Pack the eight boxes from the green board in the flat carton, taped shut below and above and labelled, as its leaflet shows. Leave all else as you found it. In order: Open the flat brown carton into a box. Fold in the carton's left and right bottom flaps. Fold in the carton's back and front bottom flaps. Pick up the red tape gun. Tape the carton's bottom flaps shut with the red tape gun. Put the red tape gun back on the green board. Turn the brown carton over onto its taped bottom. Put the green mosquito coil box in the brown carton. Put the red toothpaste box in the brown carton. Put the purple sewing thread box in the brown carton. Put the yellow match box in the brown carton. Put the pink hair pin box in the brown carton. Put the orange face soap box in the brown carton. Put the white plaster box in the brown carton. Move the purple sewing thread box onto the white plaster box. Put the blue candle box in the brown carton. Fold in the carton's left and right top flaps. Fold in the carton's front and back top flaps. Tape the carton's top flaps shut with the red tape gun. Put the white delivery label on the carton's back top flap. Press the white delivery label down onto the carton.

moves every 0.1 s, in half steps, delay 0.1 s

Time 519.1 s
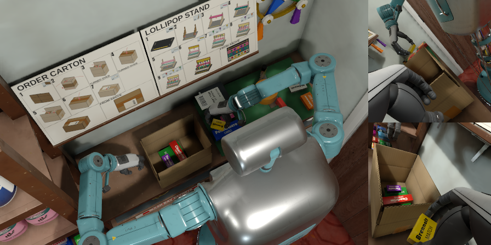C565 R513859415499598482405505530048t514514624i521576625m504577625e604810445 L434862370506600503413507452024t515473624i521434625m504434625e419810291

R393518428500444496500
R407560437500442496500
R423592449499444497500t501509499
R440614463499448497500i500495499
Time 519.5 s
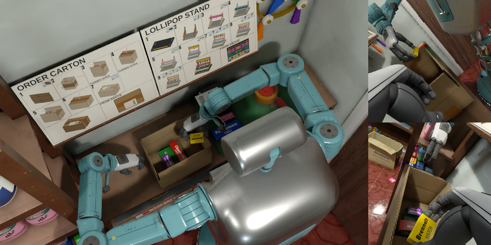C565 R491861400511598484401510489048t514514624i521576625m504577625e576811442 L434862370506600503413507452024t515473624i521434625m504434625e420810291

R454620472501454498500t501508499
R465612480501464498500e450556452
R478596486502474501500t501510499i500494499e461546458
R489574495502486501500
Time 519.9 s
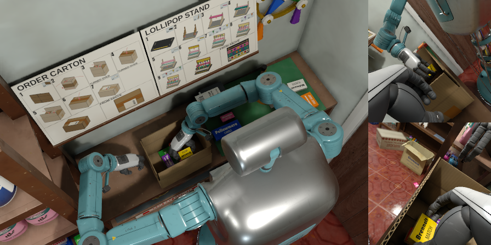C565 R481885394518598489411512457048t515513624i521576625m504577625e560823432 L434862370506600503413507452024t515473624i521434625m504434625e420810291

R498554499t500508500i500495500
R502530501t500503500i500498500m500499500
R502512501t500499500i500501500m500501500
Rt500499500i500501500m500502500
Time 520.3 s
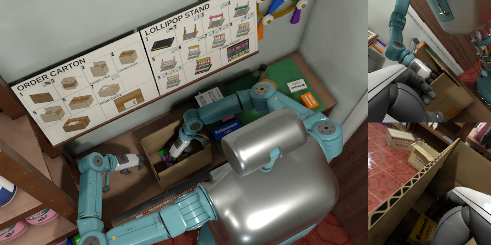C565 R480897393519598490413512451049t515513624i522577625m504577625e558829427 L434862370506600503413507452024t515473624i521434625m504434625e420810291

R500500500t500498500i500502500m500502500
Rt500498500i500503500m500503500
Rt500495500i500506500m500507500
Rt500496500i500506500m500506500
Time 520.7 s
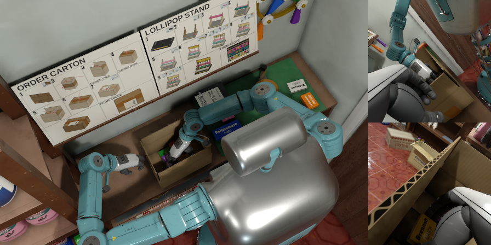C565 R480897393519598491413512452053t515511624i522579625m504580626e558829427 L434862370506600503413507452024t515473624i521434625m504434625e420810291

Rt500498500
hold
R500482500
R501452503
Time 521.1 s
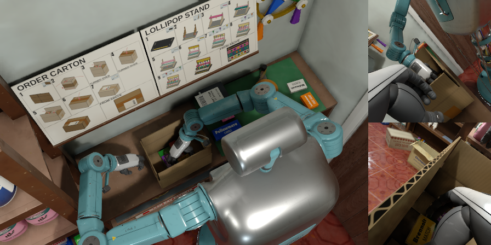C565 R480897393519598491413512452062t515508624i522585625m504585626e558829427 L434862370506600503413507452024t515473624i521434625m504434625e420810291

R507418513501500503500t501495500i499506500m500505500
R517390529503502504500m500506500e527436545
R527378543506502505500
R537376555505502507500t500498500i500502500
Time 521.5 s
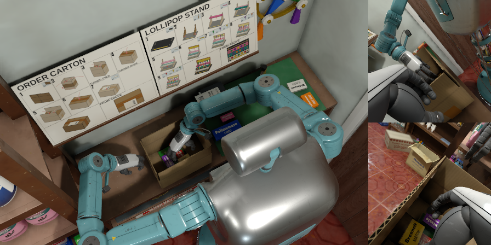C565 R481885395517598491413511452067t515506624i521588625m504588626e561821433 L434862370506600503413507452024t515473624i521434625m504434625e419810291

R557396565504502509500
R580426577506502510500
R598462586508502511500e627480533
R607492590507504513500e638492521
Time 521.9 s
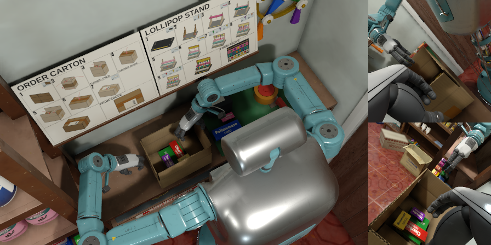C565 R493859410509599496411507454074t515502624i521591625m504591626e577810443 L434862370506600503413507452024t515473624i521434625m504434625e419810291

R601528587505504512500
R585566579506502510500
R568594568508502506500
R556610562506502505500
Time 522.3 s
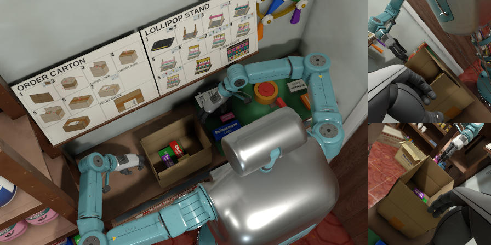C565 R513864428500600501410500456074t515502624i521591625m504591626e604812445 L435862370506600503413507452024t515473624i521434625m504434625e419810291

R548616556506502505500
R546616555506502505500e529542479
R542604550504502505500e518536482
R534584540
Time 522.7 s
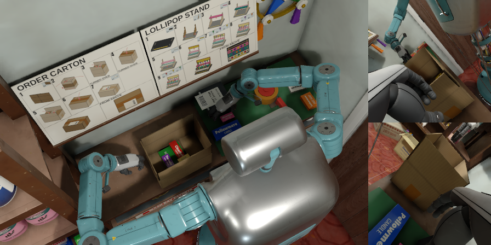C565 R524888441496600505409498458074t515502624i521591625m504591626e614822440 L435862370506600503413507452024t515473624i521434625m504434625e419810291

R521556524502500501500
R510524512
R503506504503500499500
hold
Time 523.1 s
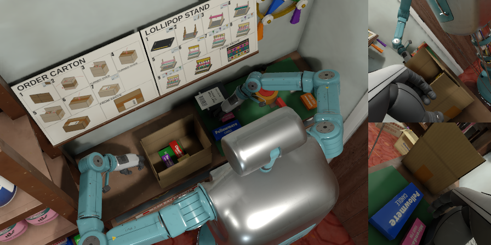C565 R529901447494600506409498458074t515502624i521591625m504591626e615827438 L434862370506600503413507452024t515473624i521434625m504434625e419810291

hold
R498516499
R498532499t500503500i500497500m500497500
R500536500t500508500i500491500m500492500
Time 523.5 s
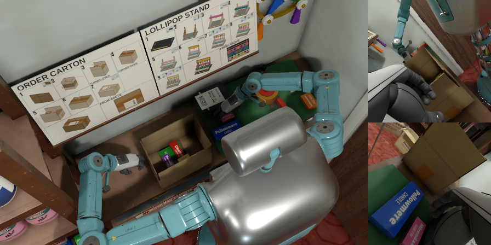C565 R529902447495600507409498458074t515502624i521591625m504591626e615828438 L434862370506600503413507452024t515473624i521434625m504434625e419810291

R500528500t500502500i500499500m500499500
R500518500t500506500i500496500m500498499
R500510500t500503500i500496500m500496500
Rt500504500i500495500
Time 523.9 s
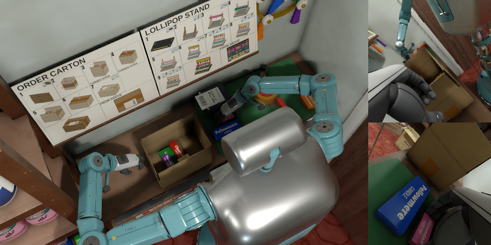C565 R529908447495600507409498458065t515507624i521587625m504588625e613831437 L434862370506600503413507452024t515473624i521434625m504434625e419810291

Rt500504500i500496500m500495500
R500500500t500502500i500499500m501500500
R500496500t500507500i500496500m500499500
R499470497t500512499i500493499m500498499
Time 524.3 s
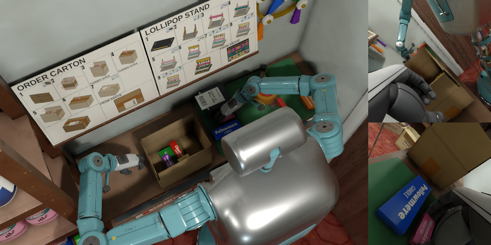C565 R528908447495600507409498458058t515510624i521583625m504583625e613831437 L434862370506600503413507452024t515473624i521434625m504434625e419810291

R496436491t501513499i500492499m500497499
R483408471498500499500t501513499i500490499m500495499e512452517
R468394452496498498500t501513499m500494500e498448521
R457390442e485452521
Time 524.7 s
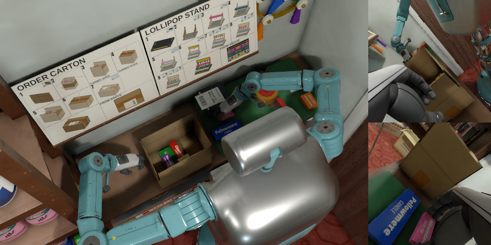C565 R527897444495600507409498458055t515512624i521582625m504583625e616825439 L435862370506600503413507452024t515473624i521434625m504434625e419810291

R450388443497498496500
R449388442
R445392441496498498500
R435404433495498497500
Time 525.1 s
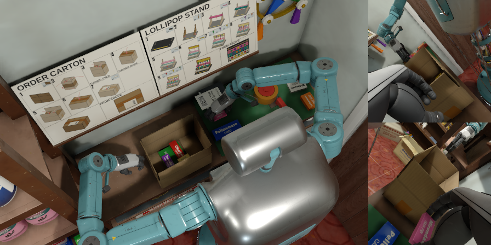C565 R516870431497600506410500457055t515512625i521581625m504582626e610816443 L434862370506600503413507452024t515473624i521434625m504434625e420810291

R423418427496498495500t501512499i500492500m500496499e408460514
R408454417496496494500e385472505
R400494415496496494500t501511499i500493500m500497499e375496490
R408540417495496493500e384522477
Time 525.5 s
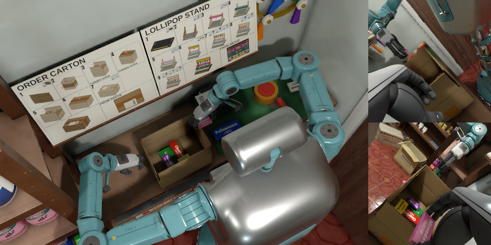C565 R499856414501600503411502455055t515512625i521581626m504582625e591808446 L435862370506600503413507452024t515473624i521434625m504434625e420810291

R422574424494496495500e400540467
R441600434495496497500t501512499i499492499m500496499
R456612446496498498500
R469610460496498498500
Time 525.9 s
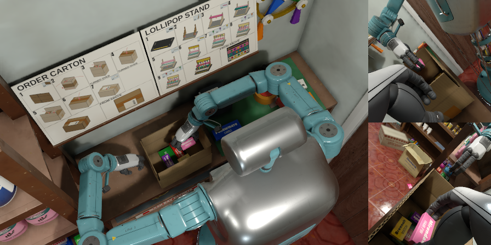C565 R484873399506600499412504452055t515512625i521581626m504582625e569815439 L434862370506600503413507452024t515473624i521434625m504434625e419810291

R479598471498498499500
R489576486
R497554496500500500500t501510499i500494500m500497500
R502530501t500503500i500498500m500499500
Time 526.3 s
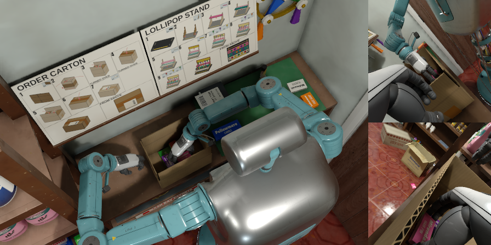C565 R480891393507600498413505451055t516512625i521581625m504582625e563827431 L434862370506600503413507452024t515473624i521434625m504434625e419810291

R501512503t500499500i500501500m500501500
Rt500499500i500501500m500501500
Rt500498500i500502500m500502500
Rt500498500i500502500m500503500
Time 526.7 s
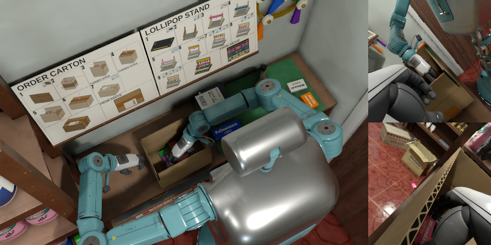C565 R480894393507600498413505451058t516510625i521583626m504583625e563829430 L434862370506600503413507452024t515473624i521434625m504434625e419810291

Rt500494500i500506500m500505500
Rt500496500i500505500
hold
R500482500500502500500e501484507
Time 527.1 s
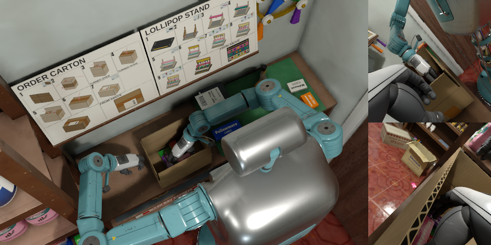C565 R480894393507600498413505451068t516505625i521588626m504588625e563829430 L434862370506600503413507452024t515473624i521434625m504434625e419810291

R502450501500506500500e503468517
R509420509500522500500t500501500
R523402521503546499500t500505500i500497500m500498500
R534400531503562499500t500502500i500499500
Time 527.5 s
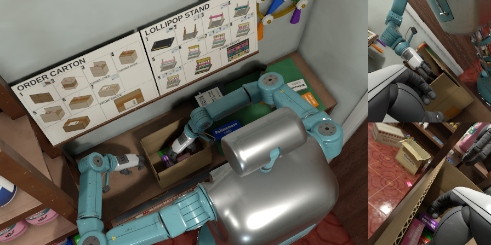C565 R481882395507600497408505462068t515506625i521589626m504588625e564824434 L434862370506600503413507452024t515473624i521434625m504434625e420810291

R540408536503568499500t500503500i500498500
R547424540503570499500t499499500
R554438543503572499500
R565458549504572497500
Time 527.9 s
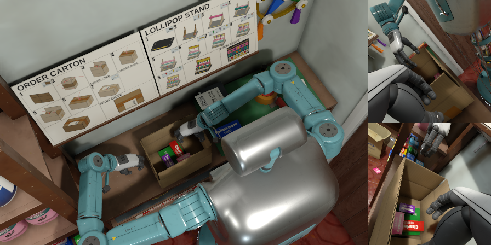C565 R489865402505600497400506504063t515508625i521587626m504587625e573816440 L434862370506600503413507452024t515473624i521434625m504434625e420810291

R576478554502570496500
R585498557502570496500e554498512
R591514560502570496500e558504509
R593528563502570496500
